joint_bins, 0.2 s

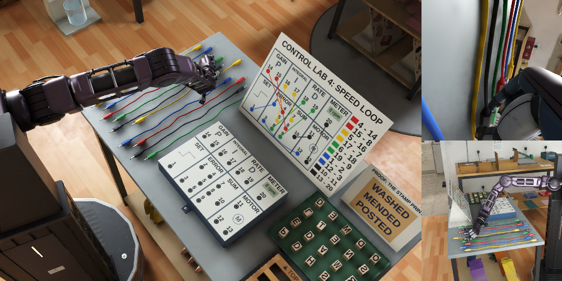R joints 31 100 -101 72 93 34 -41, 253 -722 10, 24 -78 -57, 95 32 -4, 11, tips 12 23 104, 13 56 106, 5 37 62, -8 34 55, -18 33 50. Torso joints 582. Base. Camera -690 -292 1170, 49 -21 -85, -39 -92 1

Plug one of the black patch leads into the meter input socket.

128 128 127 129 130 129 126 32 128 128 128 128 128 128 128 128 128 128 128 128 128 128 128 128 128 128 128
